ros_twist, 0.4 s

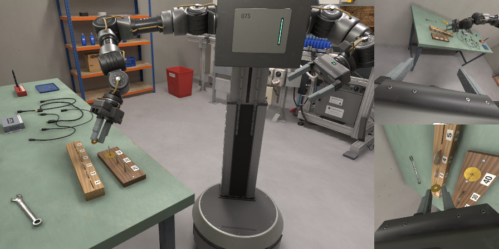R 529 -547 964, 63 -21 -74, -67 33 -66, 24. L 437 103 1143, 17 -85 -50, -90 -34 27, 110. Camera 1251 -149 1375, -90 -12 -42, -13 99 0

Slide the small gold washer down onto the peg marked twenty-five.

right_twist: {linear: {x: 0.027, y: 0.098, z: -0.007}, angular: {x: -1.23, y: -0.06, z: 1.33}}
right_gripper: {position: 0.018}
left_twist: {linear: {x: 0.000, y: 0.000, z: 0.000}, angular: {x: 0.00, y: 0.00, z: 0.00}}
left_gripper: {position: 0.110}
